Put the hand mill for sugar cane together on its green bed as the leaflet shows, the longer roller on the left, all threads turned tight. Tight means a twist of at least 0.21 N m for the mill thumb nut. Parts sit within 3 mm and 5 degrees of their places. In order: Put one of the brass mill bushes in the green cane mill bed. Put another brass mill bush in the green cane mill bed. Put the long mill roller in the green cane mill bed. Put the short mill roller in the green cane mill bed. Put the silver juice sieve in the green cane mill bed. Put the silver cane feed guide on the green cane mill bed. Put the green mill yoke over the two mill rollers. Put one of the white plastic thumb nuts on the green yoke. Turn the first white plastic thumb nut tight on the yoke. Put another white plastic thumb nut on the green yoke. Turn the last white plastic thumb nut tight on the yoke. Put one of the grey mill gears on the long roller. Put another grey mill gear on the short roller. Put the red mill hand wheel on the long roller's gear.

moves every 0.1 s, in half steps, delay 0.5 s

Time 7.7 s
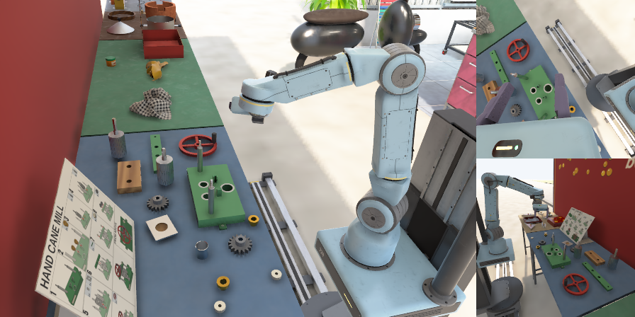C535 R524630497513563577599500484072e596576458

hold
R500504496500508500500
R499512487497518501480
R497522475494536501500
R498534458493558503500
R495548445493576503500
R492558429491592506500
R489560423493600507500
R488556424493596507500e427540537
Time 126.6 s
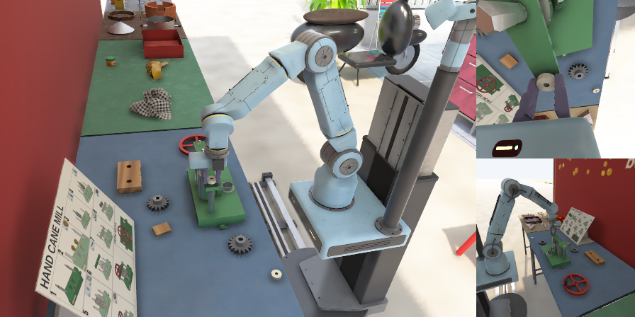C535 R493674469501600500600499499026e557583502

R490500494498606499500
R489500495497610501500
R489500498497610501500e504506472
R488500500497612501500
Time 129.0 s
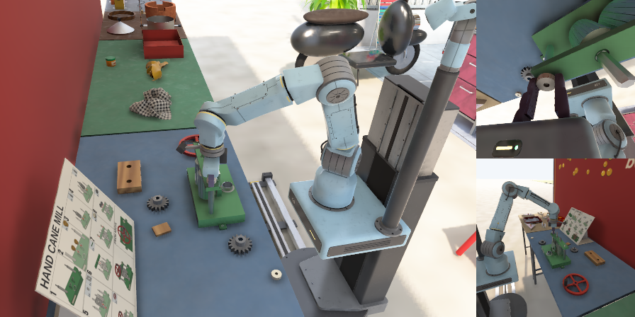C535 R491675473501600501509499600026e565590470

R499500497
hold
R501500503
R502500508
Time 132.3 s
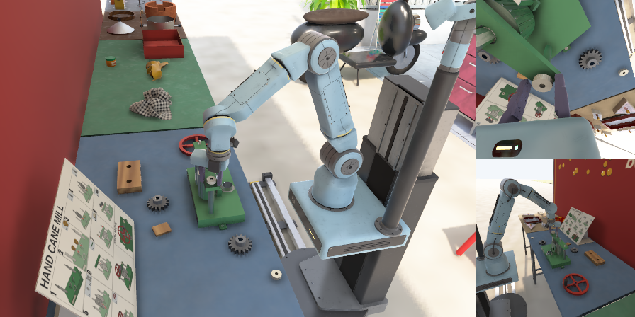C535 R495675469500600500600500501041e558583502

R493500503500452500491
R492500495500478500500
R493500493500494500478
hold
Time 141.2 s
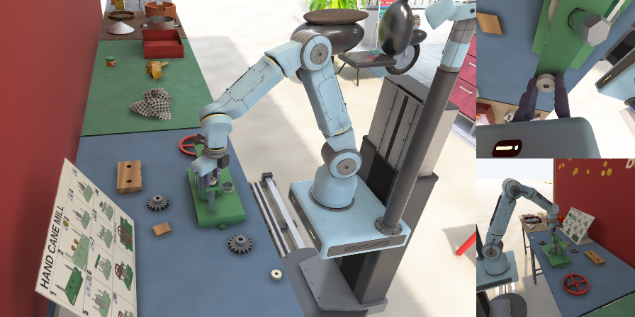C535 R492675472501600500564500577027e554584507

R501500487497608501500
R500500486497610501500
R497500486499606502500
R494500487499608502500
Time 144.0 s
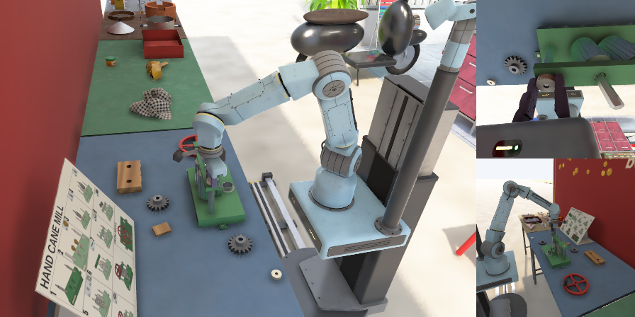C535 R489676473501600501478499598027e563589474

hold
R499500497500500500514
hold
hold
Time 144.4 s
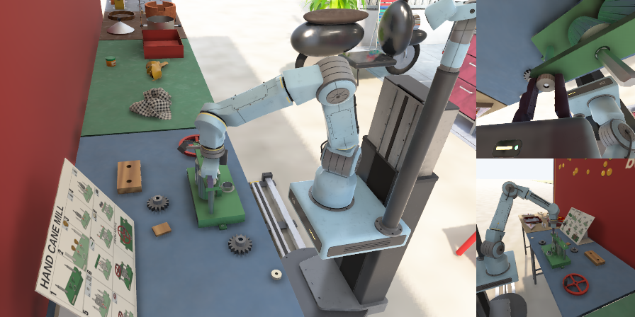C535 R490676473501600501509499600027e564590470

hold
R498500499
R500500504
R499500509499492502500
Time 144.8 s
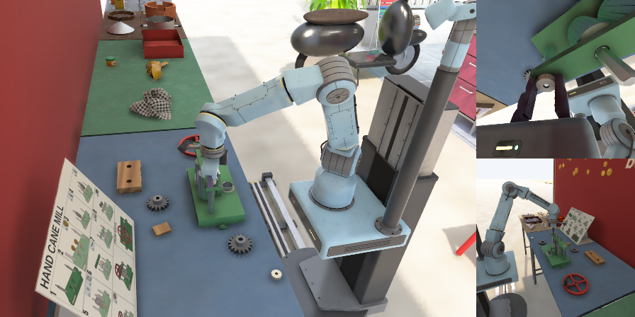C535 R490676473501600501510499600039e564590470

R496500507500472500500
R492500502500446500500
R486502496500416500500
R484500495500394500500
R484500492503386499500
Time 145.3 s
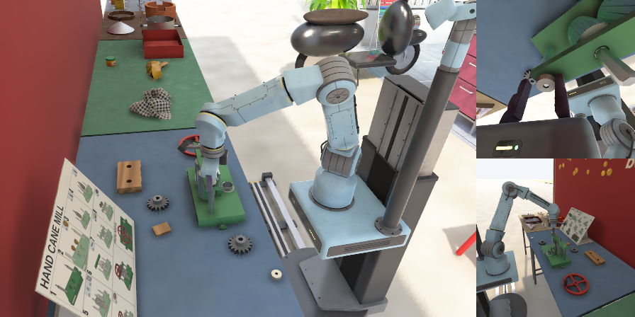C535 R490676474500600501508499600041e564590471

R487500487503384499500
R489500484500384500500
R493500481500384500500
R497500482500384500500
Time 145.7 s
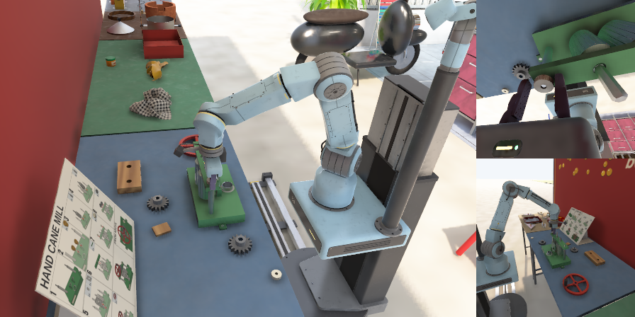C535 R488676473500600500452500587041e561588477

R501500479503384499500
R504500482503384499500
R510500485500386500500
R513500487500384500500
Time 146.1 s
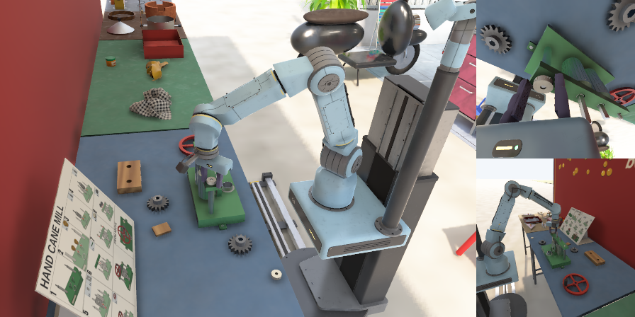C535 R485676471500600500405500530041e558588483

R516500489502386501500
R517500492503386499500
R518500497503388499500
R519500500500388500500
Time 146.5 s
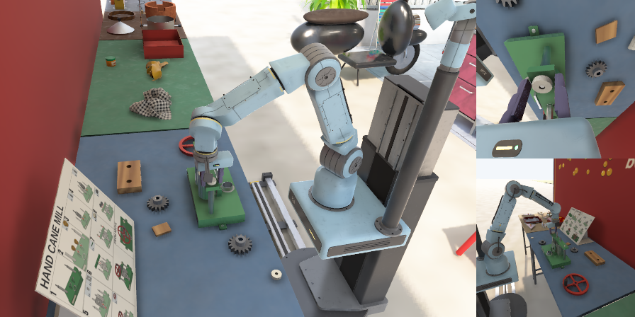C535 R486676466499600500416500445041e556587488

R518498504500388500500
R516500508503392499500
R515502510503394499500
R511500512500394500500
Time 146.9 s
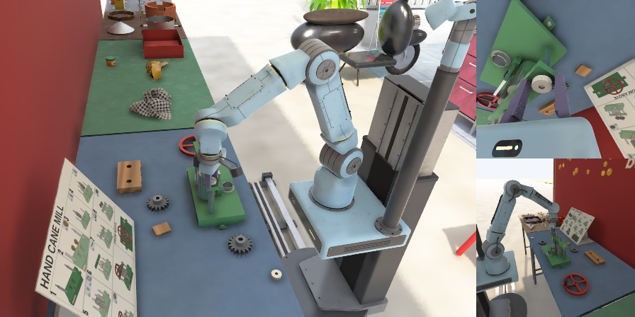C535 R489676465500600500486500401041e556585492

R509498515500394500500
R505500518500396500500
R503500518500398500500
R498500518502398501500
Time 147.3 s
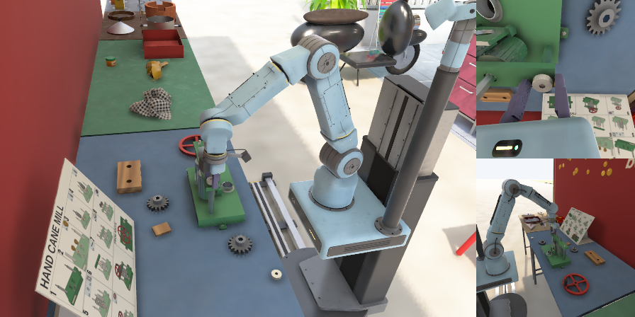C535 R493676466500600500563500422041e557584498

R498500515502400501500
R493500515501402498500
R493500512501416498500
R492500509500436500491
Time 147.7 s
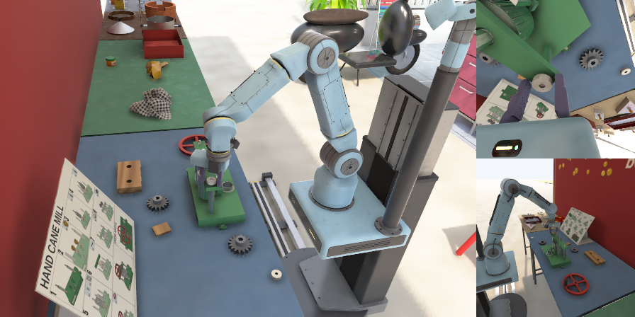C535 R495675469500600499600500490041e557583503

R493500500500462500500
R490500494500486500478
hold
R499500497
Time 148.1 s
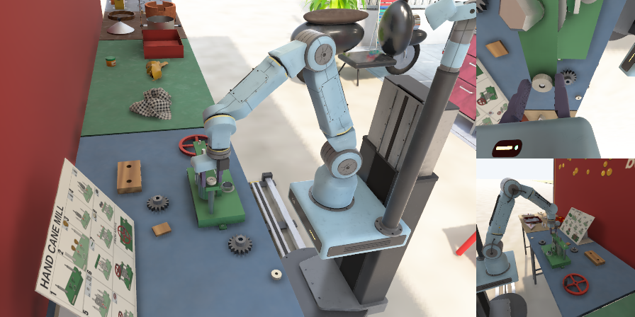C535 R494675472501600500580499560041e555583507

hold
R499500497500504500500
R500500496500522500500
R503500495500546500500
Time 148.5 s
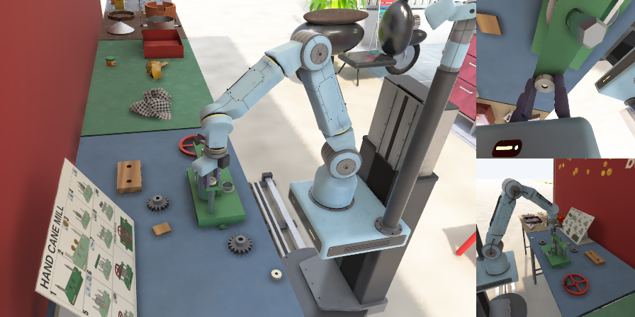C535 R492675472501600500564499577028e554584508

R504500490499574502500
R505500489499594502500
R503500488497602501500
R500500486497606501500
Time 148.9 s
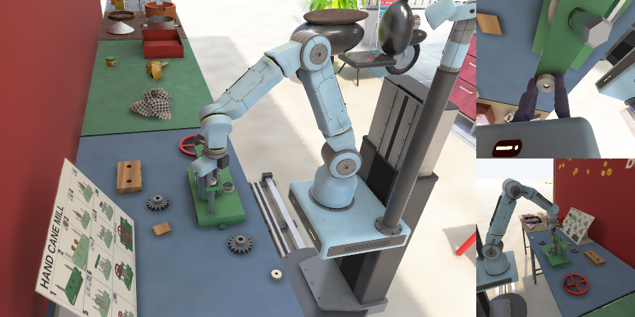C535 R492675472501600500569499573027e554584507

R497500486499606502500
R496500488499606502500
R493500489499606502500
R490500489499606502500
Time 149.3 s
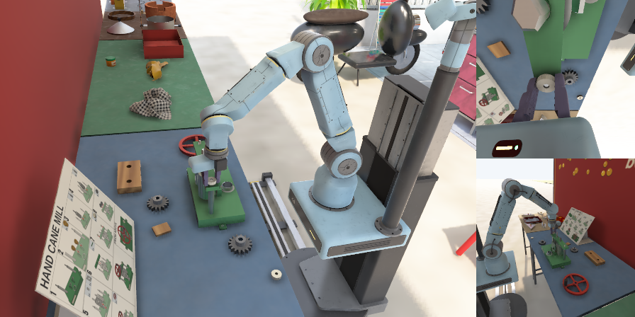C535 R493675470501600500596499527027e556583504

R489500491499606502500
R488500493499610502500
R487500494499610502500
R487500499499612502500e505504470
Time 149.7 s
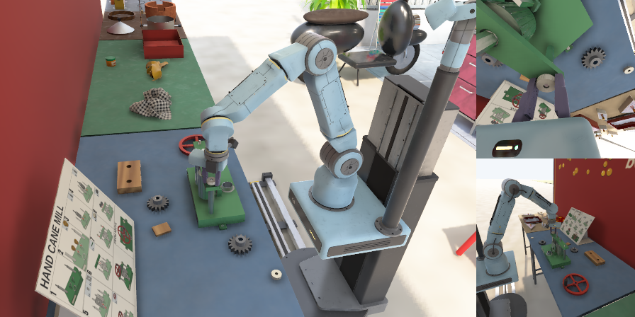C535 R493676468501600500582499443027e556584499

R486500500499610502500
R486500503499612502500
R488500504497614501500
R490500508497614501500
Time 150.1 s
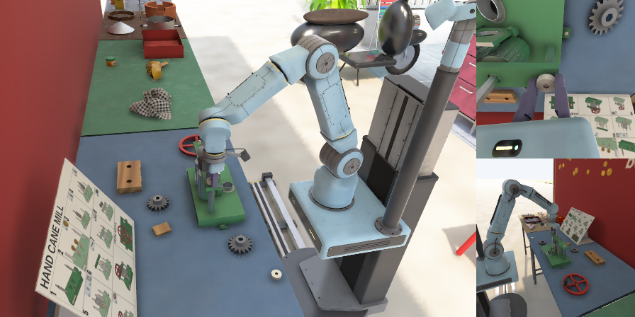C535 R491676466500600500515500401027e557585495

R492500509497614501500
R494500510498616503500
R497500512498614503500
R500500512499616502500
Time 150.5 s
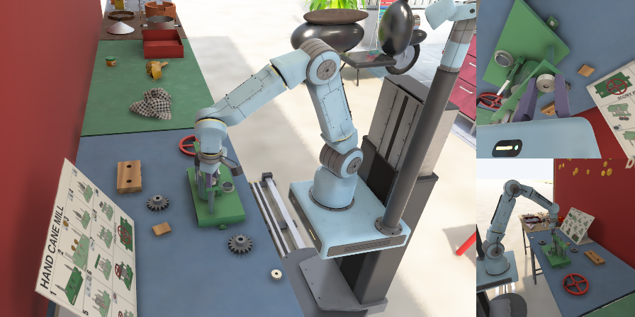C535 R488676467500600501436501423027e557586488

R503500511499614502500
R505500508499594502500
R504500505499570502500
R503500502499556502500
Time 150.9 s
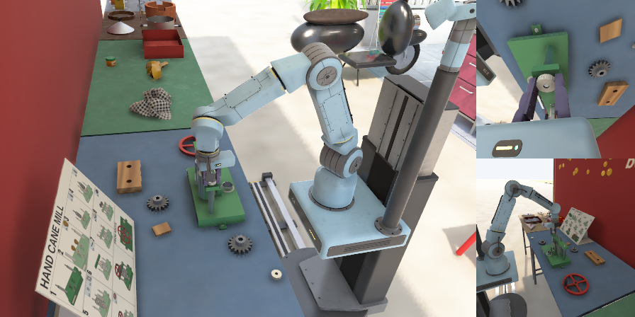C535 R487676469500600501400500497027e558587484

R503500502499546502500
R503500502499544502500
R504500500500544500500
R506502501500544500500
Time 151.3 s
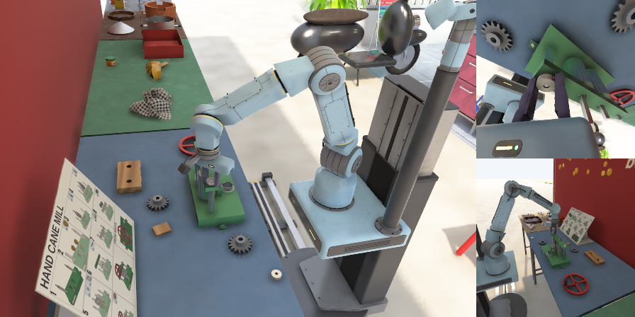C535 R487676471501600501419500558027e560588479

R506502501500540500500
R504502500500526500500
R503502499500512500500
hold
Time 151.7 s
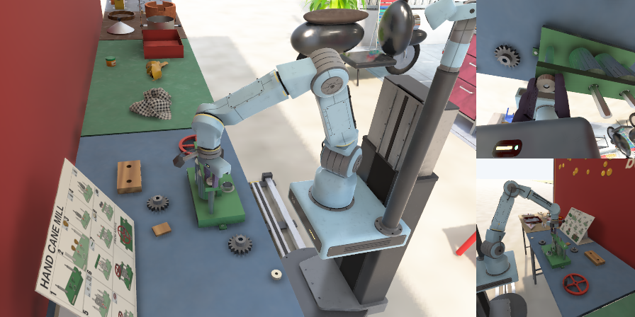C535 R488676472500600500446500584027e561588477

hold
R503502499500502500511
hold
hold
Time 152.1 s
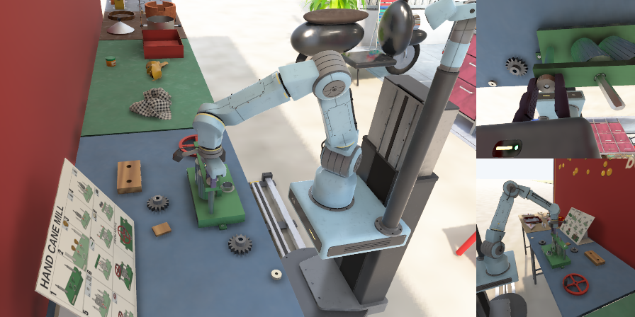C535 R489676472500600500463500593026e562589475

R501502498
R501500498
R499500502
hold
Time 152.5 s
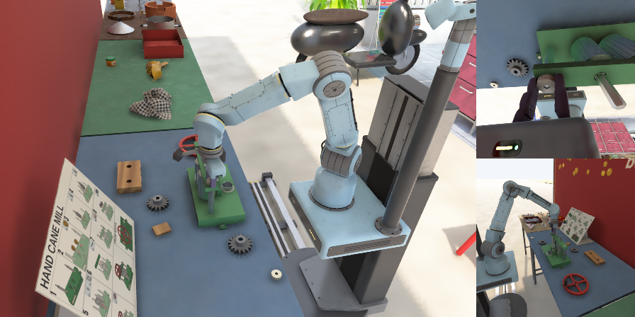C535 R489676472500600500464500593028e562589475

R501500503
R501500503
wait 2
R500492500
R501482498500498500500
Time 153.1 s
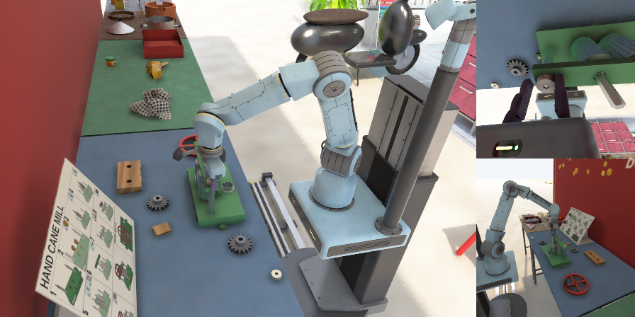C535 R489676473500600500464500593037e562589475

R507472493500492500500
R512466484501480498509
R527470465500458500500
R539480449500438500500
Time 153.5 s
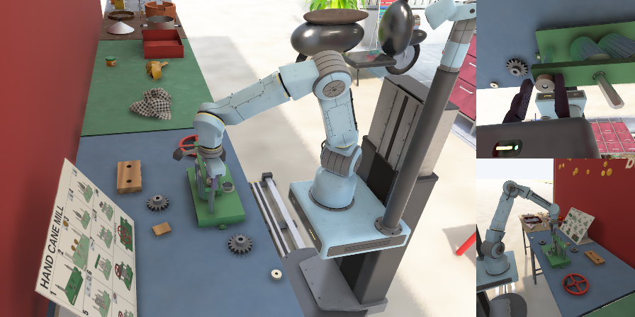C535 R489675473500600500464500593037e562588476

R550502435500422500500
R557522425500408500500
R559538424502406501500
R561548422502406501500
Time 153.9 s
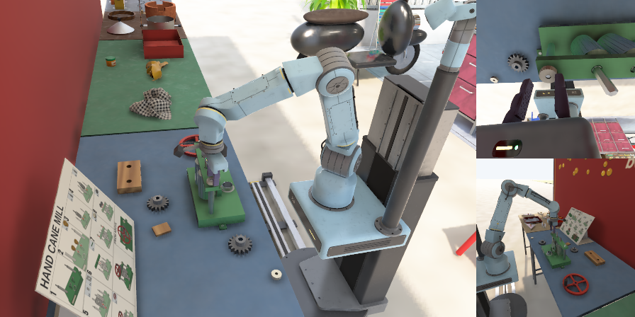C535 R492669469500600500449500586046e566586479

R559554421501408498500
R559556424501408498500
R558556426500408500500
R558554426500408500500
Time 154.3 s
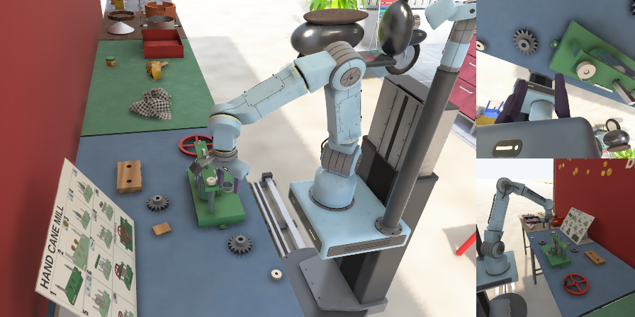C535 R502671456499600500411499546046e572583480

R557554427500410500500
R558554426500408500500
R558554426500408500500
R555554428500412500500
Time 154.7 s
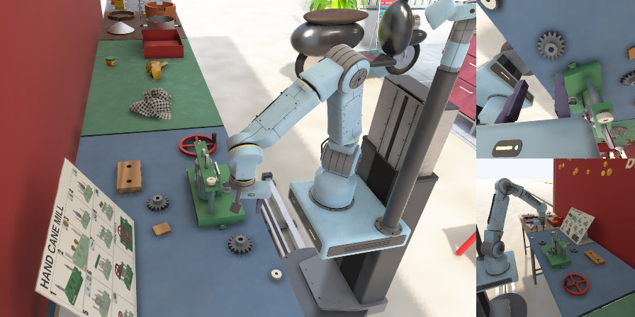C535 R516684438499600500405499469046e572585475

R547550440500426500500
R539544453500442500500
R524532470500464500500
R512520484500482500500
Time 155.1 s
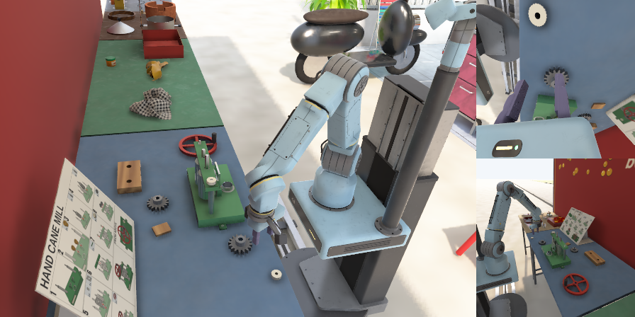C535 R527695424499600500439499420046e570590467

R503508495500494500500
R501502498
hold
hold
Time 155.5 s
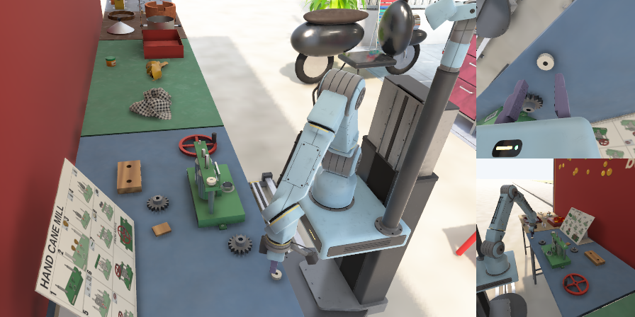C535 R537706412500600500488500401046e567595460

R501506506
R503514511500500500492
R501522513
R501526510
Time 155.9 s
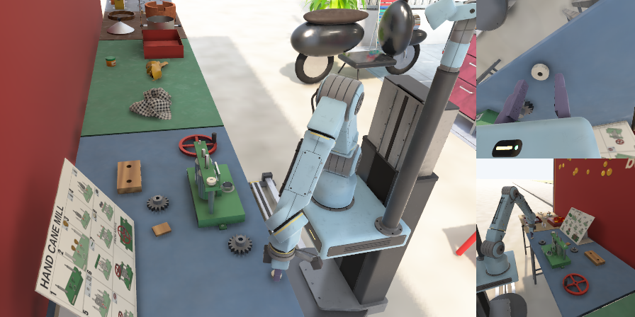C535 R538707411500600500491500400046e567596459

R501522506
R500516500500502500495
R501508503
R500502504
R500498504
